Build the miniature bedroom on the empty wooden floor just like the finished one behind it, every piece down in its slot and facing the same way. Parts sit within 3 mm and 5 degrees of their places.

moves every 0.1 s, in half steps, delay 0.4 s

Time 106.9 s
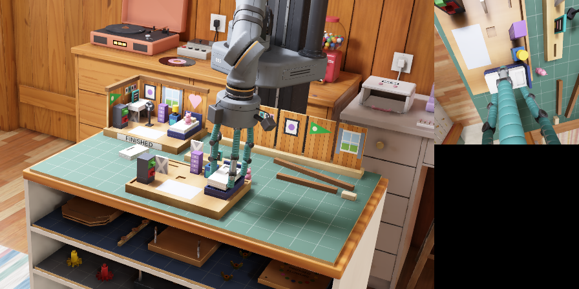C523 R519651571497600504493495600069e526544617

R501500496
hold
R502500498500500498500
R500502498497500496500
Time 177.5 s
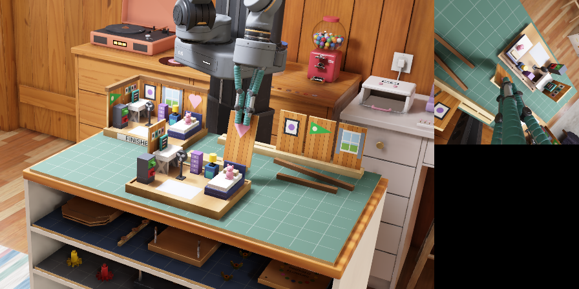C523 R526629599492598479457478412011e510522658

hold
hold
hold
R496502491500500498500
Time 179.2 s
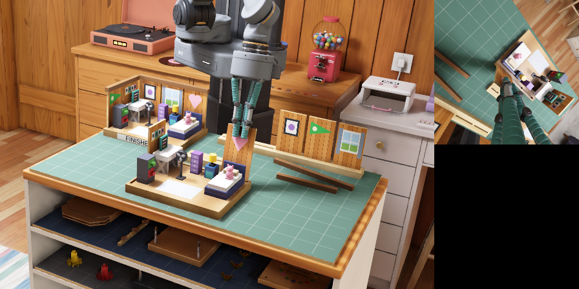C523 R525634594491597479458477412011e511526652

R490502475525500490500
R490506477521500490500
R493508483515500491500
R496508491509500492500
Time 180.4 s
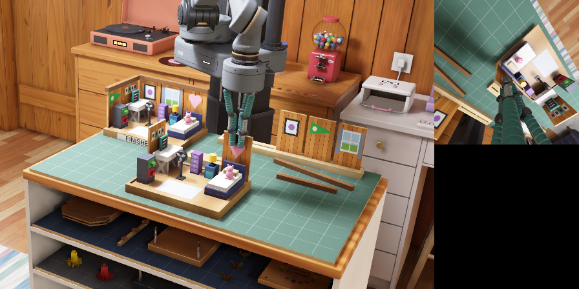C523 R523637588500600501457501410011e508537639

hold
hold
R500496500
R500488500
R500472500
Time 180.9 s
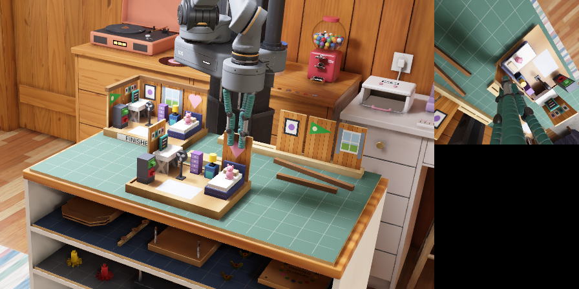C523 R523637588500600501457501410022e508537639

R498454500
R516446507502500500505
R551448521
R581462532
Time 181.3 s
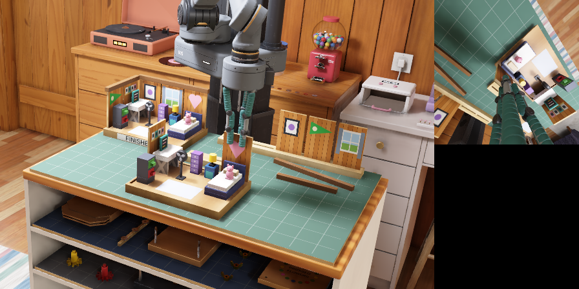C523 R523634588500600501457501410022e508536640

R594480540
R599494541
R598500539500500500500
R598500539
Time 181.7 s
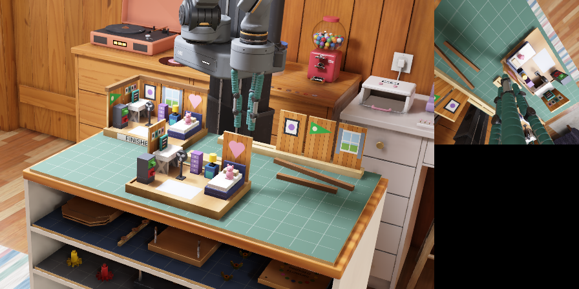C523 R532623592501600501457501410027e513531644

R599498541
R599500541
R599500541
R599500541
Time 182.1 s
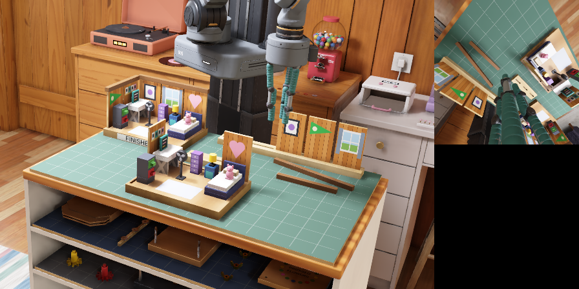C523 R554622600500600501457501410027e525530649

R596500540
R596502538
R592504536
R577510531
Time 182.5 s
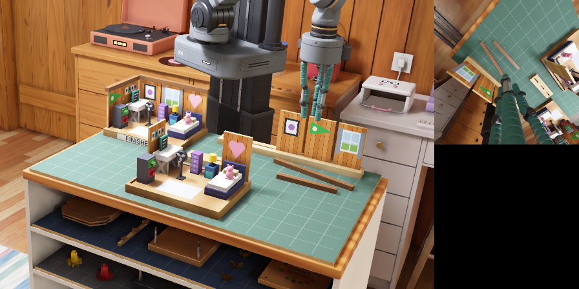C523 R575622609500600501457501410027e539532652

R559516524
R537520516
R519520507
R509514503
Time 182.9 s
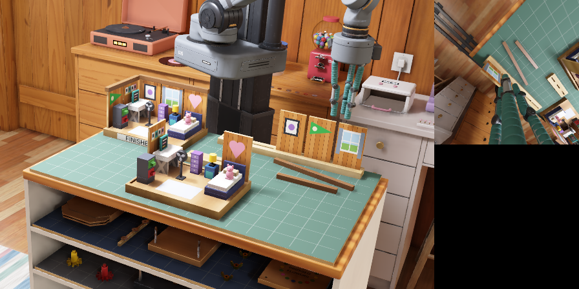C523 R595623617500600501457501410027e552536656

hold
R500502500
hold
hold
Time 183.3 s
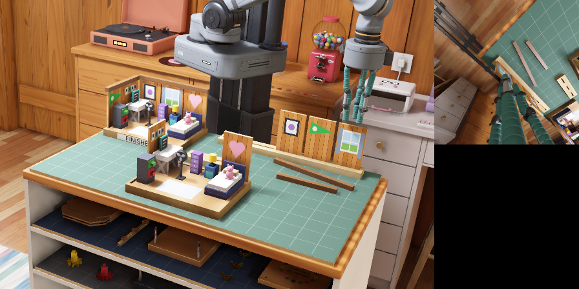C523 R600627620500600501456501410027e556539656

hold
R500510500
R502520498498498500500
R502530498
R502536500
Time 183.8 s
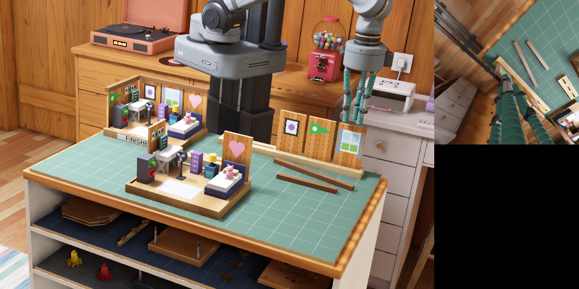C523 R600627620500600501457501410027e556539656

R500534500
R500526500500500500482
R500514500
R500506500
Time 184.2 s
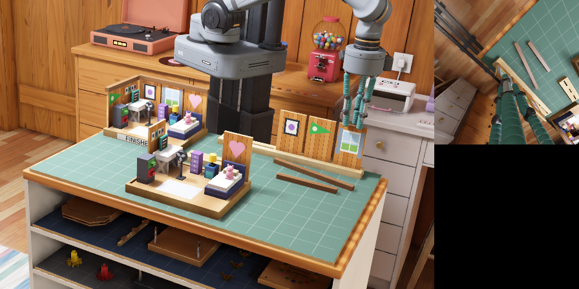C523 R601632619500600500457500410027e557541655

hold
hold
hold
R500500500500500500496
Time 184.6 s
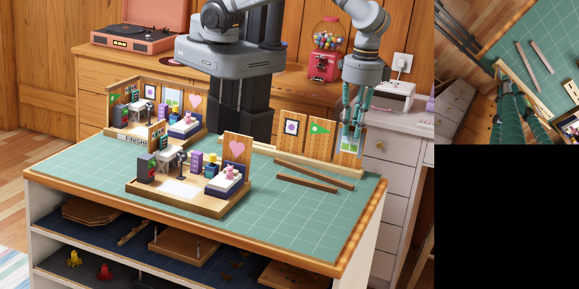C523 R601637619500600500457500410014e558543655

R500494500
R500484500
R500478500
R500472500
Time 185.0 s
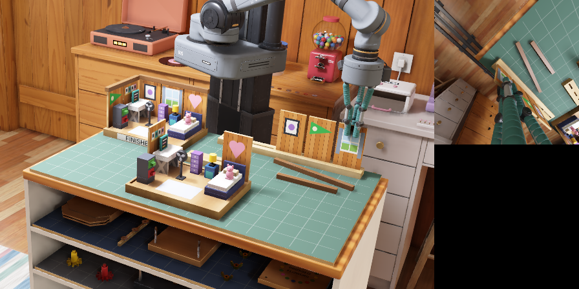C523 R601637619500600500457500410012e558543655

R498454500
R498434500
R498414500
R496402501
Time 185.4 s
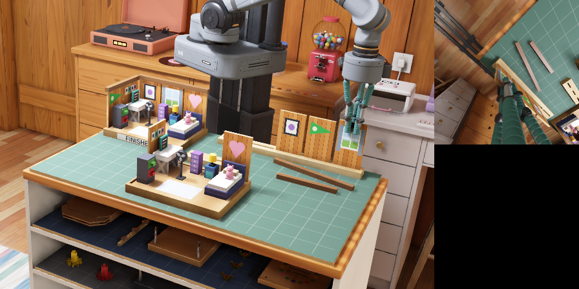C523 R600634619500600500457500410011e557541655

R494394499
R486402499
R457440496497500505500
R425484489495500505500
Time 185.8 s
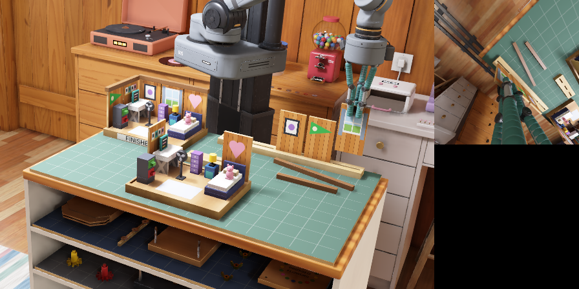C523 R600618619500600500457500410011e555535658

R404514485495502505500
R398528484495502505500
R400532485495500505500
R402532485495500505500
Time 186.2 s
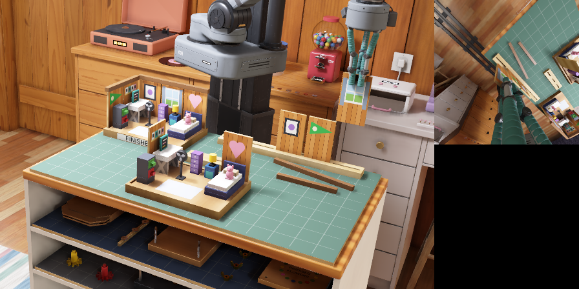C523 R594601618499600498458498409011e549528661

R398530484495500505500
R398530484495500505500
R400530485495500505500
R400530485493500505500
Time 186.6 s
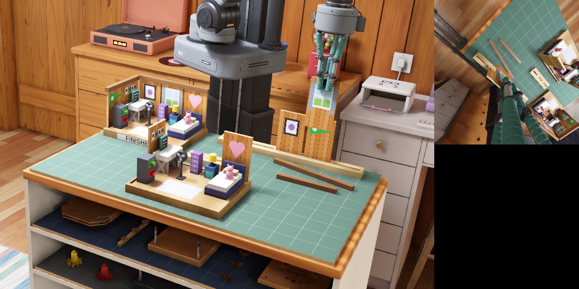C523 R572607615496600493457492410011e533522662

R400530485493500505500
R398530484493500505500
R400530483495500505500
R400530483495500505500
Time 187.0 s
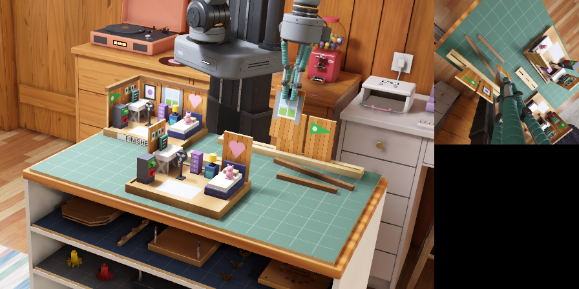C523 R550614612493599489457487410011e520519664

R404530485493500505500
R412528487492500503500
R435530491
R462532495498500502500
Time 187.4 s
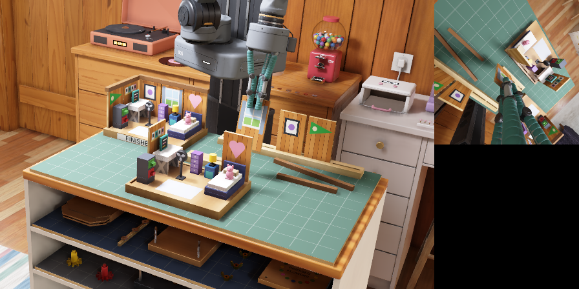C523 R528621608489598484458481411011e509518664

R483530495
R496524499
R500512500
hold
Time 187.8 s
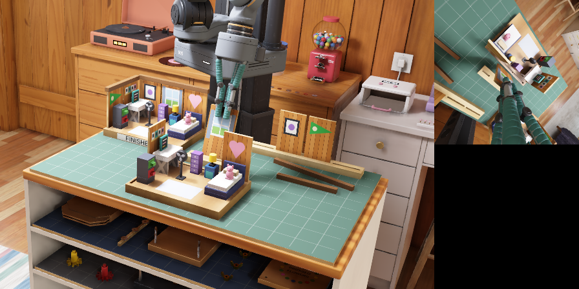C523 R511628606488597480459477412011e502518662

hold
hold
hold
R494500491
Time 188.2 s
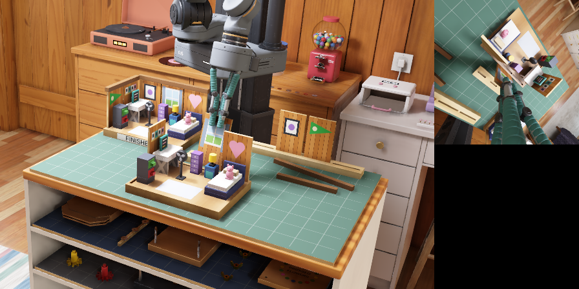C523 R510632605487597480459476412011e502520660

R489502482
R489504484
R494504489
R499506494
R500506498
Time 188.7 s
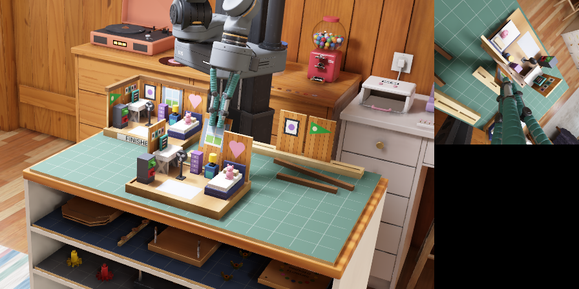C523 R510632604487597480459476412011e502520659

R502504500
R504500499500500498500
R502502502499500496500
R496502503499500494500
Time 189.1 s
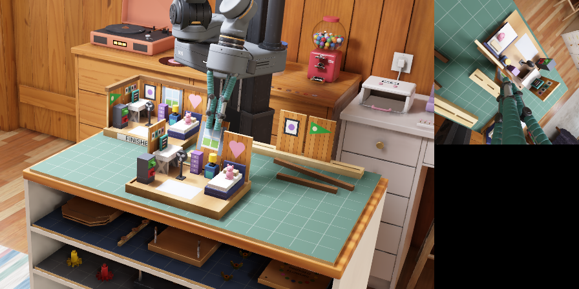C523 R508633602487597480459477412011e502521658

R496502503
R498500500504500497500
R494500491511502496500
R491500481521500490500
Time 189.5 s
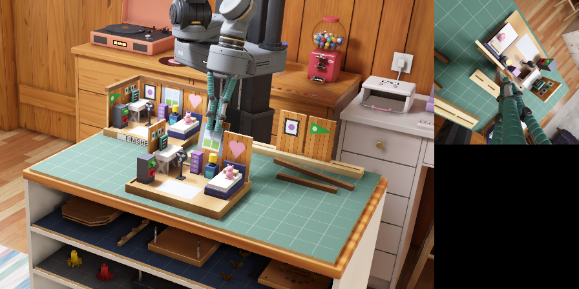C523 R509633602489597480458477412011e501521658

R488502476522500488500
R488504478521500490500
R493506483515500493500
R496510489509500494500
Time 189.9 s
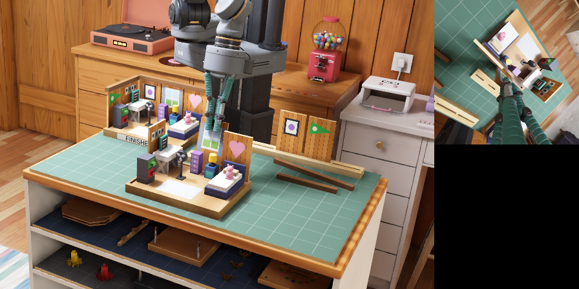C523 R508633601492599486457484411011e498523654

R497512494504500497500
R498510498
R500506500
R500502500
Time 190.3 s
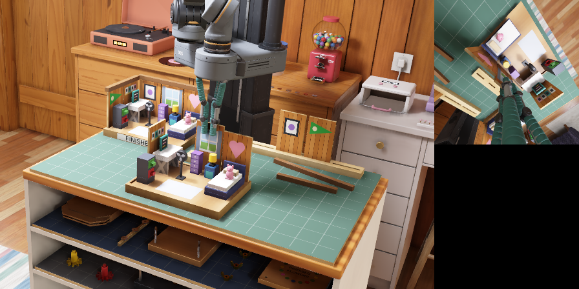C523 R505634596500600500456500410011e496530646

hold
hold
R500500500500500500510
hold
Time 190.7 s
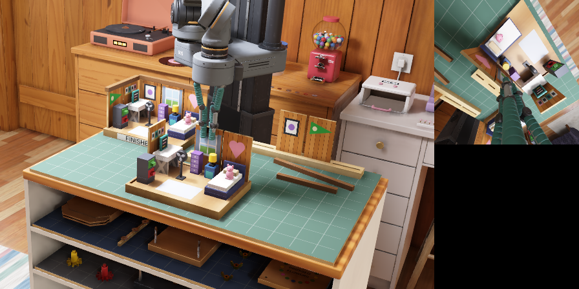C523 R505636596500600501456501410011e496531645

hold
hold
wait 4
R500496500
R500488500
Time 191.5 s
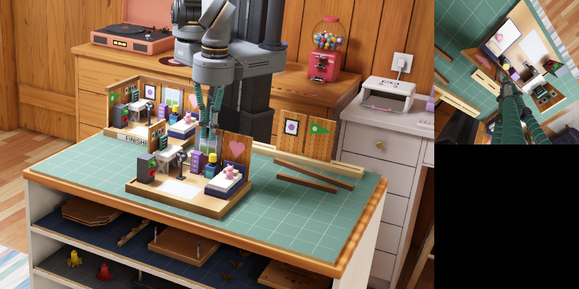C523 R505636596500600501456501410018e496531645

R500472500
R500454500
R514446512500500500505
R542448531500500502500
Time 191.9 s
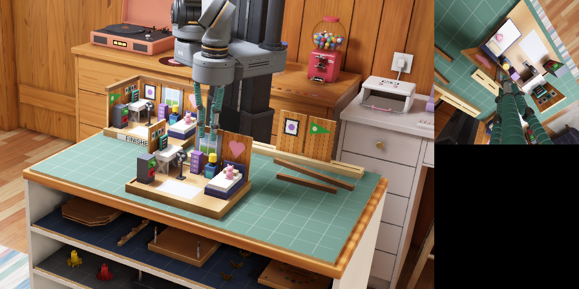C523 R505635596500600501456501410022e496530645

R570462549503500504500
R584480558503500506500
R586494560503500506500
R584500562503500504500
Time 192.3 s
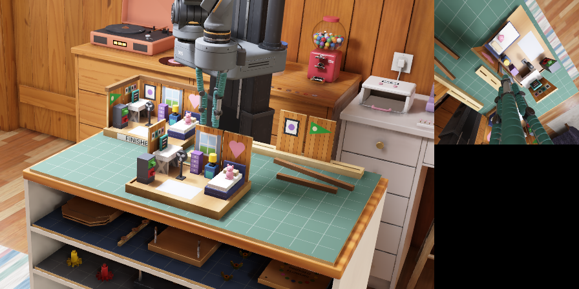C523 R509624599500600501457501410027e498525651

R584500562503500504500
R586500562503500504500
R586498562505500503500
R586500562505500503500
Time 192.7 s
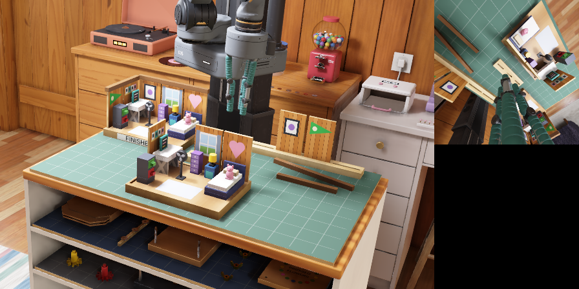C523 R527622612496600502456500410027e508520658

R584502560503500504500
R579504557
R566508549502500502500
R549516536
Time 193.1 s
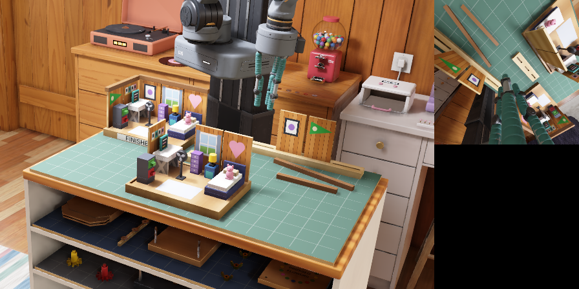C523 R546621625493600504456500410027e519519664

R532520521
R516522511
R507516507502500500500
hold
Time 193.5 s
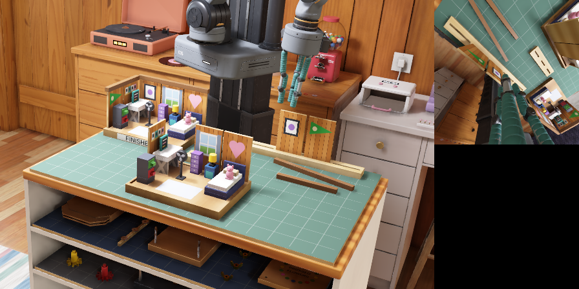C523 R560623636491599505456500410027e529520667

R500500500500500500500
hold
hold
hold
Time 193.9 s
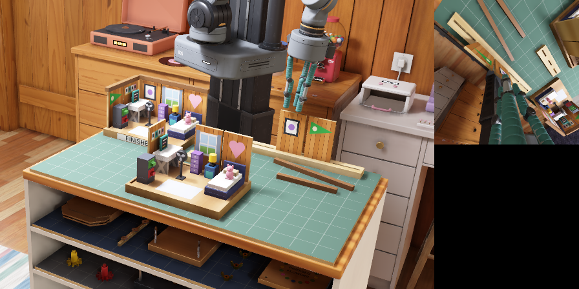C523 R563627638491599505456501410027e532521666

R500512498500498500500
R500522498
R500532500
R500538500
R500534500
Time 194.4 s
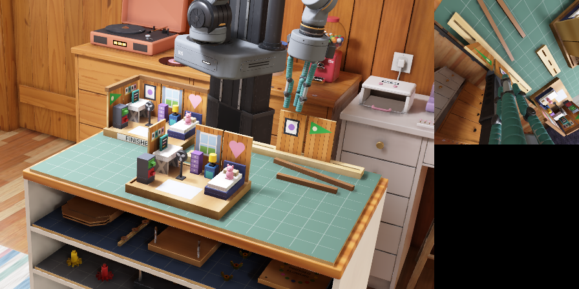C523 R563627638491599505456501410027e532521666

R500526500500500500482
R500516500
hold
hold
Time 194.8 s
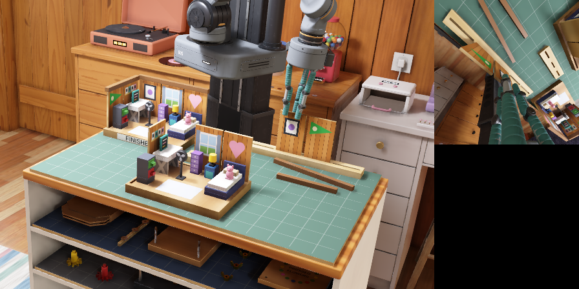C523 R562634638490599505457501410027e534524664

R500500500
hold
R500498500500500500496
R500492500
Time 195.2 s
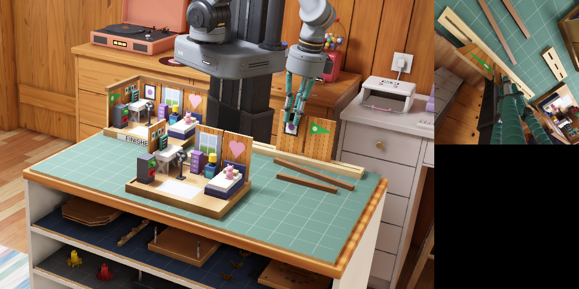C523 R562637637490599505457501410013e535525663

R500484500
R500478500
R498474498
R478468492498500502500
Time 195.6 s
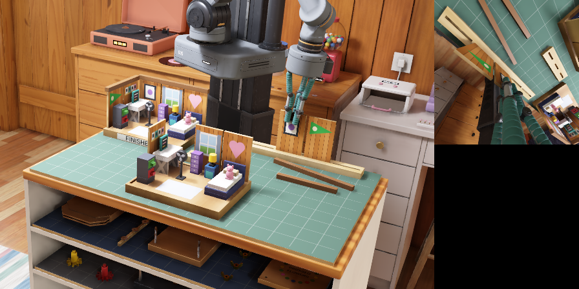C523 R562637638490599505457501410012e535525663

R452464484496500503500
R422472475492500503500
R401484469491500506500
R392494464491500508500
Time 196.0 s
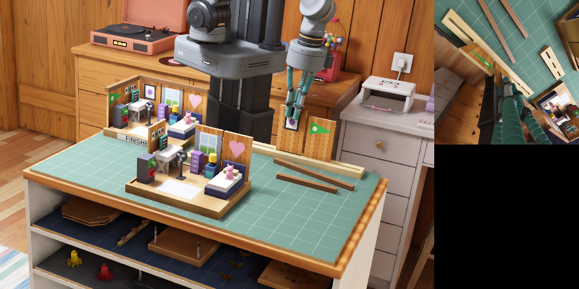C523 R562632637490599505457500410011e532522665

R392498462491500508500
R394500464491500508500
R392498464491500508500
R392498464489500508500
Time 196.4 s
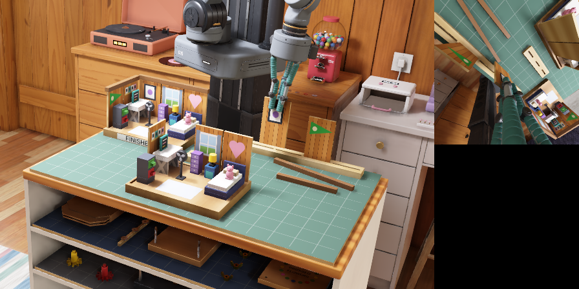C523 R544626631488599499457494410011e519518667

R392498464489500508500
R394502464491500508500
R400504465491502506500
R420512474493502505500
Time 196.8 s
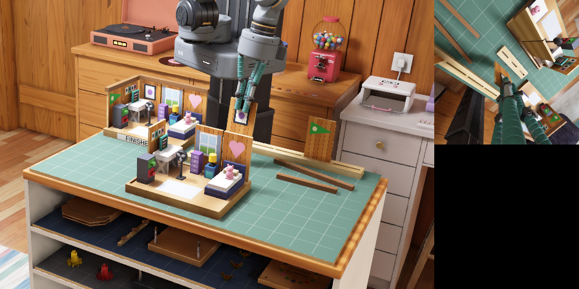C523 R521626623483598493458486410011e507516668

R446516481495500505500
R469520487
R485520495
R496512499498500500500
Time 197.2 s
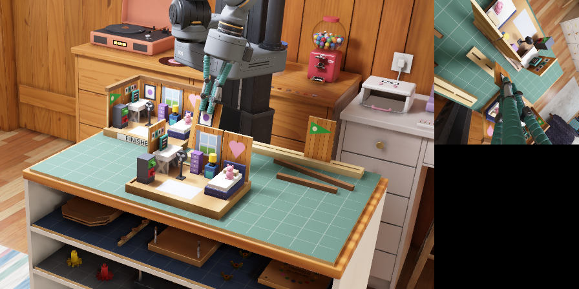C523 R498627616479597487458479412011e497516667

hold
hold
hold
hold
